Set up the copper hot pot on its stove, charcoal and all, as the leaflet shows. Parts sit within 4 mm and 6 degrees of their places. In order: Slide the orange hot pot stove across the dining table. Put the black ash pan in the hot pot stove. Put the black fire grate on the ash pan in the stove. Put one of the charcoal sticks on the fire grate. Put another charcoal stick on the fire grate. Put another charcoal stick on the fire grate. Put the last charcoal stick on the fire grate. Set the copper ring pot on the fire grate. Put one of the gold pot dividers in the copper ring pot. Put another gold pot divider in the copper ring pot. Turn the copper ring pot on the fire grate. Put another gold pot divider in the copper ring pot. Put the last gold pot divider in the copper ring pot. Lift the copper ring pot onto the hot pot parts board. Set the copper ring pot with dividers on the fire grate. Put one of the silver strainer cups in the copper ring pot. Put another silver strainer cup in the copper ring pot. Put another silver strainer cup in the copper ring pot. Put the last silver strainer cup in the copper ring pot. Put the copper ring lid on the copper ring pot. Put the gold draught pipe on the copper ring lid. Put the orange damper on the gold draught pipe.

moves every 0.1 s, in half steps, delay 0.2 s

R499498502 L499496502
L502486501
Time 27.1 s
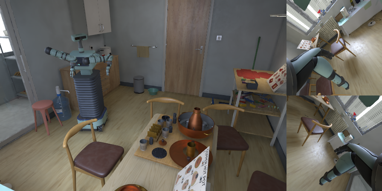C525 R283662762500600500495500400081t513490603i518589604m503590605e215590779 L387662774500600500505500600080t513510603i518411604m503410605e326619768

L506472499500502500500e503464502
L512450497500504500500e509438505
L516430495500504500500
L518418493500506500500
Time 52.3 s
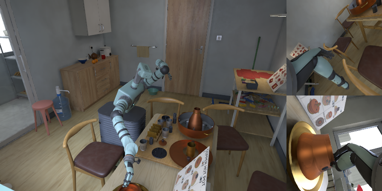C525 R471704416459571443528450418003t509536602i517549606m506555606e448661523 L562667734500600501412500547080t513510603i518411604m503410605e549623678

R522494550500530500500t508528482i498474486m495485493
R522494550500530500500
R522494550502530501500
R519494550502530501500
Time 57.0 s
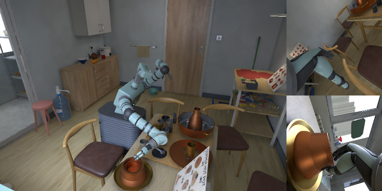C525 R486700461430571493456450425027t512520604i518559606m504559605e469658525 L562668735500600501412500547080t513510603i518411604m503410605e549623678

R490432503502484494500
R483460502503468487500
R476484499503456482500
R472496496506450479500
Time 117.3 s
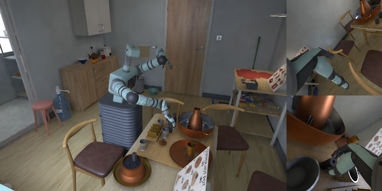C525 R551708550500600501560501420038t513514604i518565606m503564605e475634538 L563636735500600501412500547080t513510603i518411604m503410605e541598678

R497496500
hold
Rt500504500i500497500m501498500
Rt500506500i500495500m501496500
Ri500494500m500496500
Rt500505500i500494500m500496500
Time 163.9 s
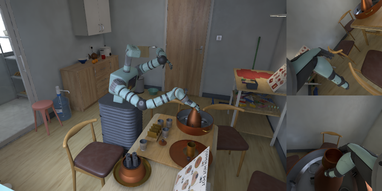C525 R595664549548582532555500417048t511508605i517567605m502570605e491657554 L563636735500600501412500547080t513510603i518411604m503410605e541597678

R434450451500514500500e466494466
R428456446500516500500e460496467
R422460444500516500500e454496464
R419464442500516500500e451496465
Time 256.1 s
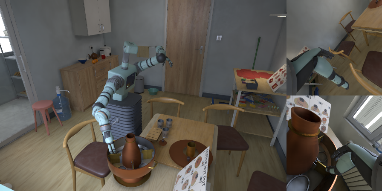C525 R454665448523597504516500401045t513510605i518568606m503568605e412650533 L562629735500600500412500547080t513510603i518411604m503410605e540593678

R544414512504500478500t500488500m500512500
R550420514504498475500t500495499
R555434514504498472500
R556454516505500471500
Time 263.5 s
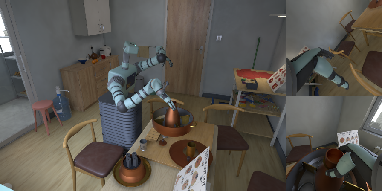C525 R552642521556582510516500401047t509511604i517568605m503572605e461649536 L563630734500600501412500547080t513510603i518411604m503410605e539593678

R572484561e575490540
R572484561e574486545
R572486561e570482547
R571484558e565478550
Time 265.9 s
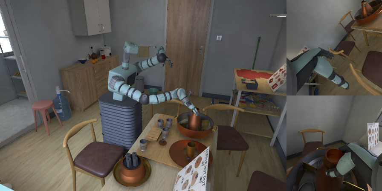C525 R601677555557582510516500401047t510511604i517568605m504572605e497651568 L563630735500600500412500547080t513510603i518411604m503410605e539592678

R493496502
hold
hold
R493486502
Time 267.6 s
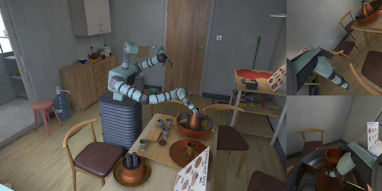C525 R600677555556582510516501401047t508511604i519568605m503573605e497651568 L563630735500600500412500547080t513510603i518411604m503410605e539593678

Rt503519497i499488498m500493499
Rt499500500i501500500m499500500
Rt499499500i501501500m500501500
Rt500499500i501501500m500501500
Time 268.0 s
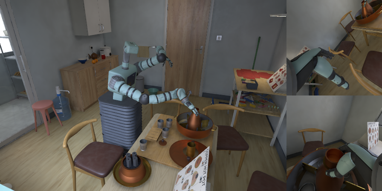C525 R600677555556582510516501401050t508510604i518570605m503573605e497651568 L563630735500600500412500547080t513510603i518411604m503410605e539593678

Rt500499500i500501500m500502500
Rt500497500i500502500m500504500
R496498502t503489500i499508500m500509500
Rt504486500i499514499m500513500
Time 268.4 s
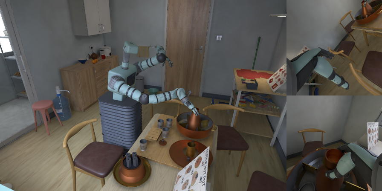C525 R600676555556582510516501401054t508507604i519573605m503575605e497651568 L563630735500600500412500547080t513510603i518411604m503410605e539593678

Rt504485499i499514499m500511500
Ri499507499
Rt501496500i499502500
Rt501499500
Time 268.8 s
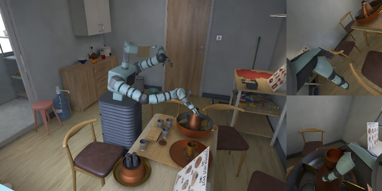C525 R600676555556582510516501401081t512491603i518588604m503589605e497651568 L563630735500600500412500547080t513510603i518411604m503410605e539593678

hold
Rm500499500
hold
hold
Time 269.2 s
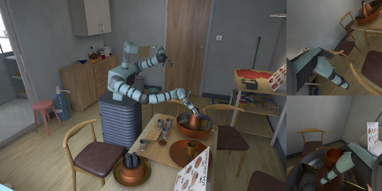C525 R600676555556582510516501401081t513490603i517588604m503589605e497651568 L563630735500600500412500547080t513510603i518411604m503410605e539593678

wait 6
R497488500
R500476500498500499500
R500458500
R497438500
R497438500
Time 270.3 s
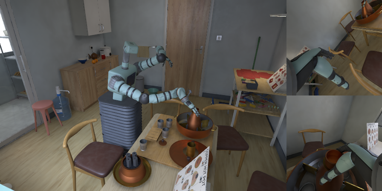C525 R601673555556582509516500401081t513490603i517588604m503589605e498649568 L563630735500600500412500547080t513510603i518411604m503410605e539593678

R497454500
R497472500
hold
hold
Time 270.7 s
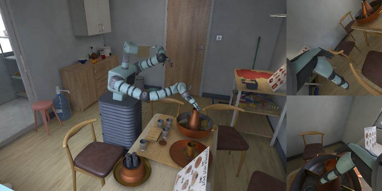C525 R601663555557582509516500401081t513490603i517588604m503589605e499644568 L563630735500600500412500547080t513510603i518411604m503410605e539593678

hold
hold
R494496501
R493496499
hold
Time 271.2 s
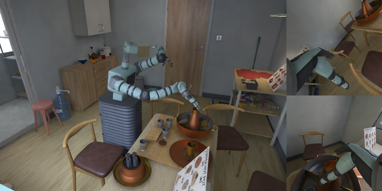C525 R601662555557582509516500401081t513490603i517588604m503589605e499645568 L563630735500600500412500547080t513510603i518411604m503410605e539593678

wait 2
Rm500498500
Ri499500500m500484498
Ri497501500m501461486
Ri496501499m502453466
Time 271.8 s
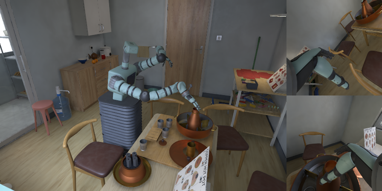C525 R600662555557582509516500401081t513490603i517588604m503587605e499645568 L563630735500600500412500547080t513510603i518411604m503410605e539593678

Rm502467462
Rm501487472
hold
hold
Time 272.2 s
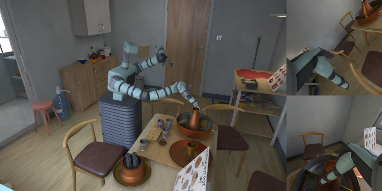C525 R600662555557582509516500401059t513490603i513586605m505537567e499645568 L563630735500600500412500547080t513510603i518411604m503410605e539593678

hold
hold
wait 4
R492480497t500509501i499495500
R486464492t500515501i499489500
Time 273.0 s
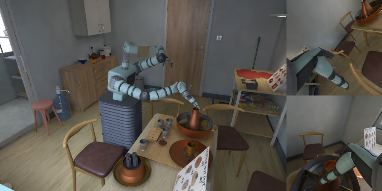C525 R600662555557582509516500401059t513490603i513586605m505537563e499645568 L563630735500600500412500547080t513510603i518411604m503410605e539593678

R470466480500504503500t500515501i500489500
R450478466499508507500t500512500e480500470
R431494452499510512500t500512500i500493499e466512456
R418506439499510512500t500506500i500490500
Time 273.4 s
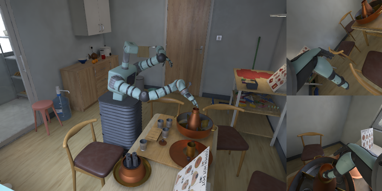C525 R594656551555583507513500401037t513506605i513573606m505537563e496644563 L563630735500600500412500547080t513510603i518411604m503410605e539593678

R412512434499512512500t500504500i500495500
R410512433500514513500t500502500i500495500
R412514434500512513500t500503500
R411514436499512514500i500496500m500500499e445516460
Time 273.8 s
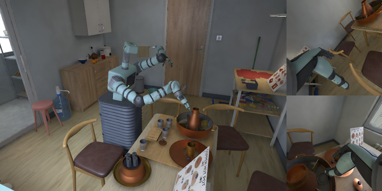C525 R576659536548588502504500400026t513513605i513566605m505537563e485651552 L563630735500600500412500547080t513510603i518411604m503410605e539593678

R411514436499512514500t501516497i502483497m500500498e445510463
R412512434500514513500t500504499i500496499m501500500e446510466
R412512434502514514500t500498500i500504500m500500501e446508468
R412514434502512514500i499509501m500500501
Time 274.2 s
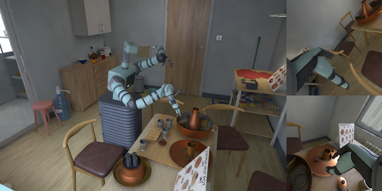C525 R557662522540592498495500400011t513523603i514554604m505537562e472654543 L562630735500600500412500547080t513510603i518411604m503410605e539593678

R412514434502512514500
R412514434502514514500
R412512437501514511500
R412510437501512511500
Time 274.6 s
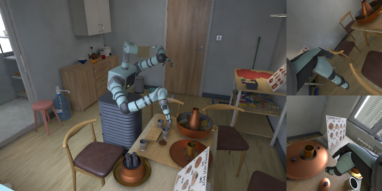C525 R535667505530595496484500401022t513516604i513563605m505537563e459655537 L562630735500600500412500547080t513510603i518411604m503410605e539593678

R412510434502512514500
R413512435502512514500
R413512435503512512500
R415512437503514512500
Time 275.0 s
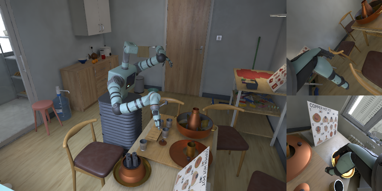C525 R518670492522598495477500403022t513516604i513563605m505537563e445654533 L562630735500600500412500547080t513510603i518411604m503410605e539593678

R414512438503514512500
R414512438503512512500
R413512435501512511500
R413510435501512511500
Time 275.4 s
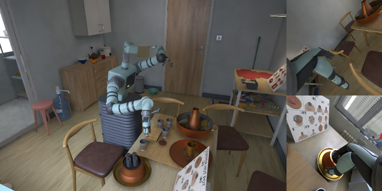C525 R496674476511599497466501406022t513516604i513563605m505537563e435651531 L562629735500600500412500547080t513510603i518411604m503410605e539593678

R413510435504512511500
R415514439504512511500
R426520448503512510500
R443528459501510508500
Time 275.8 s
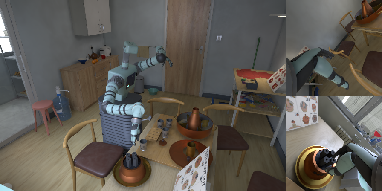C525 R480677463504600499459501409022t513516604i513563605m505537563e429648530 L562629735500600500412500547080t513510603i518411604m503410605e539593678

R466532476
R483532492
R494518501499500502500
hold
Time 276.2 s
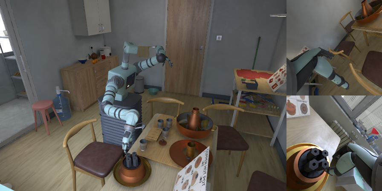C525 R471685456500600500455500411022t513516604i513563605m505537563e428649530 L562630735500600500412500547080t513510603i518411604m503410605e539593678

R500496503
hold
R499498504
R499504504
R502512504
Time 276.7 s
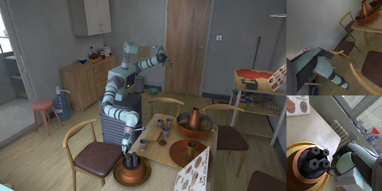C525 R471685456500600500455500411022t513516604i513563605m505537563e428649531 L562629735500600500412500547080t513510603i518411604m503410605e539593678

R502518504
R500518503
R499516502
R499512504
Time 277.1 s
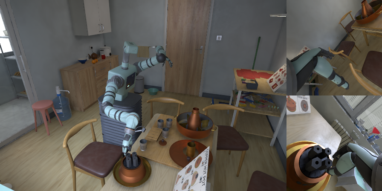C525 R471690456500600500455500411022t513516604i513563605m505537563e429651531 L562630735500600500412500547080t513510603i518411604m503410605e539593678

R499506504
hold
hold
R498494503
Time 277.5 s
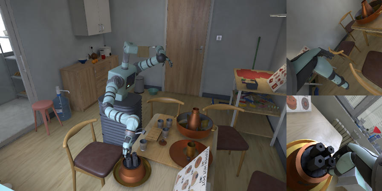C525 R471692456500600500455500411022t513516604i513563605m505537563e429652531 L562629735500600500412500547080t513510603i518411604m503410605e539593678

Rt500503500i500498500
Rt500505500i500496500
hold
Rt500504500i500496500
Rt500504500i500496500
hold
